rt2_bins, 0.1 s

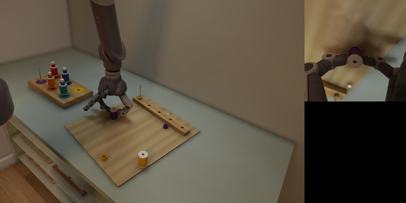R 564 -33 44, 0 0 -100, -20 98 0, 29, tips 0 -28 157, 30 117 164, 0 24 159, -30 118 163. Base. Camera -55 -521 606, 76 37 -53, 49 -87 8

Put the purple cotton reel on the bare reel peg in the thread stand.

0 128 129 135 128 128 128 232 128 128 128 128 127 129 128 128 128 128 126 129 128 128 128
